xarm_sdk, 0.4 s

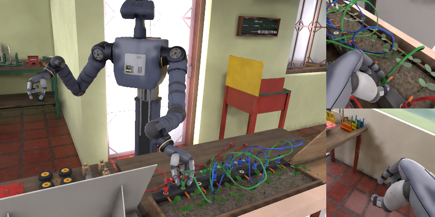R 419 -413 214, 36 16 -92, 74 -65 17, 15, tips 15 25 124, 15 68 126, 6 43 74, -10 40 66, -21 39 59. L 699 425 92, 68 23 -70, 31 -95 -1, 9, tips 15 -30 124, 15 -65 126, 6 -43 70, -10 -40 63, -21 -40 58. Base. Camera 1451 557 611, -91 -26 -32, -29 96 4
right.set_servo_cartesian([419.3, -413.4, 214.2, 169.3, -20.7, 52.5])
right.set_gripper_position(136)
right.move_thumb(15.3, 25.4, 124.3)
right.move_index(15.4, 68.3, 125.7)
right.move_middle(6.4, 43.3, 74.0)
right.move_ring(-10.1, 40.5, 65.7)
right.move_little(-21.1, 39.4, 59.1)
left.set_servo_cartesian([698.7, 425.1, 92.3, -179.5, -45.6, 17.9])
left.set_gripper_position(83)
left.move_thumb(14.9, -29.6, 124.3)
left.move_index(15.3, -64.6, 125.6)
left.move_middle(6.1, -43.3, 70.5)
left.move_ring(-9.6, -40.2, 63.4)
left.move_little(-21.4, -39.6, 58.5)
base.move(0.0, 0.0, 0.0)

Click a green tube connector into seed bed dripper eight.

right.set_servo_cartesian([419.3, -413.4, 214.1, 169.3, -20.7, 52.5])
right.set_gripper_position(132)
right.move_thumb(14.9, 25.4, 124.0)
right.move_index(15.3, 68.0, 125.6)
right.move_middle(6.4, 43.4, 74.1)
right.move_ring(-9.8, 40.8, 65.0)
right.move_little(-20.7, 39.5, 59.2)
left.set_servo_cartesian([699.1, 425.0, 92.9, -179.6, -45.0, 18.0])
left.set_gripper_position(35)
left.move_thumb(14.9, -34.6, 124.3)
left.move_index(15.3, -58.3, 125.6)
left.move_middle(6.3, -43.2, 73.9)
left.move_ring(-9.6, -40.2, 65.8)
left.move_little(-21.1, -39.6, 59.1)
base.move(0.0, 0.1, 0.0)
